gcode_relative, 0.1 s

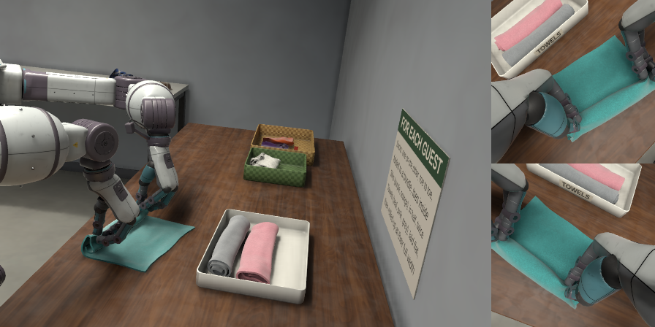R 673 -143 855, -47 16 -87, 88 -3 -48, 0, tips 21 44 154, 30 64 155, 6 61 154. L 705 35 856, -50 0 -87, -83 27 48, 0, tips 21 -50 154, 30 -62 155, 6 -63 154. Base. Camera 1093 -1069 1402, -10 94 -33, 99 14 9

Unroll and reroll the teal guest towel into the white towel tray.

T1 G91 G1 X3.6 Y-0.7 Z-3.1 A0.6 B1.5 C-0.2 S0.0
T2 G91 G1 X4.3 Y-0.9 Z-3.4 A0.0 B1.8 C-0.4 S0.0
